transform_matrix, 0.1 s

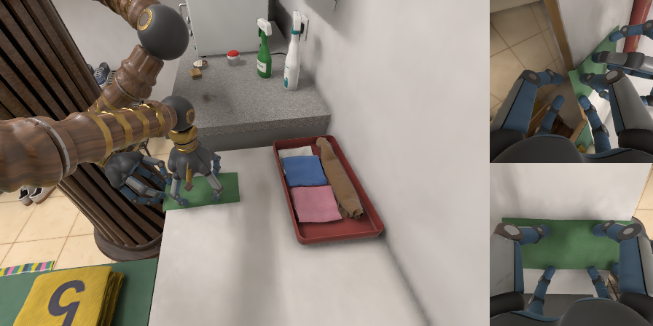R 523 -90 840, -1 1 -100, -95 31 1, 114, tips 0 -67 179, 67 0 179, 0 67 179, -67 0 179. L 397 -131 820, 76 7 -64, 39 74 54, 52, tips 0 36 179, 35 0 179, 0 -35 179, -36 0 179. Base. Camera 834 -444 1419, -26 62 -74, 94 33 -5
right matrix: -0.308 -0.951 -0.009 0.523 -0.951 0.308 0.007 -0.090 -0.004 0.011 -1.000 0.840; gripper: 0.114; thumb: 0.000 -0.067 0.179; index: 0.067 0.000 0.179; middle: 0.000 0.067 0.179; ring: -0.067 0.000 0.179
left matrix: -0.513 0.395 0.762 0.397 0.669 0.740 0.067 -0.131 -0.537 0.544 -0.644 0.820; gripper: 0.052; thumb: 0.000 0.036 0.179; index: 0.035 0.000 0.179; middle: 0.000 -0.035 0.179; ring: -0.036 0.000 0.179
base: 0.000 0.000 0.000

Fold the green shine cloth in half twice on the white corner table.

right matrix: -0.309 -0.951 -0.009 0.523 -0.951 0.309 0.007 -0.090 -0.004 0.011 -1.000 0.838; index: 0.067 0.001 0.179; ring: -0.068 -0.001 0.179
left matrix: -0.514 0.395 0.762 0.404 0.668 0.741 0.067 -0.129 -0.538 0.543 -0.644 0.820; gripper: 0.050; thumb: 0.000 0.035 0.179; index: 0.036 0.000 0.179; ring: -0.035 0.000 0.179
